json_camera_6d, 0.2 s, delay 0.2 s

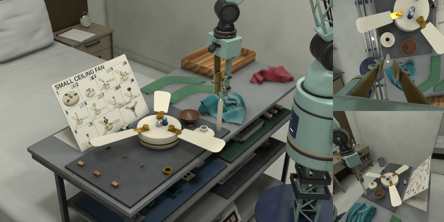R 228 -92 1850, 0 86 51, -56 -43 71, 36. Base. Camera 1885, 0 -86 -51
{"arm": {"position": [0.228, -0.092, 1.850], "rotation": [-0.831, 0.282, -0.480, -0.557, -0.425, 0.713], "gripper": 0.036}, "base": [0.000, 0.000, 0.000]}

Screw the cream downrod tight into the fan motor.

{"arm": {"position": [0.230, -0.087, 1.853], "rotation": [-0.833, 0.282, -0.476, -0.553, -0.425, 0.716], "gripper": 0.036}, "base": [0.000, 0.000, 0.000]}
